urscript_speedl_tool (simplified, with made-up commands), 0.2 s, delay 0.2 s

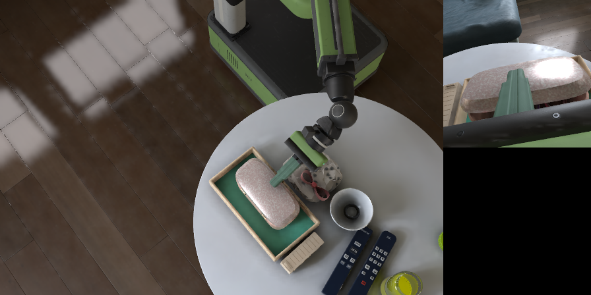R 78 1476 396, -68 45 -58, -64 0 76, 0. Camera 1616, -4 95 32, 100 5 0

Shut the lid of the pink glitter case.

speedl(in_tool([-0.031, 0.000, 0.012, -0.02, -0.14, -0.02]), a=5)
rq_move(255)
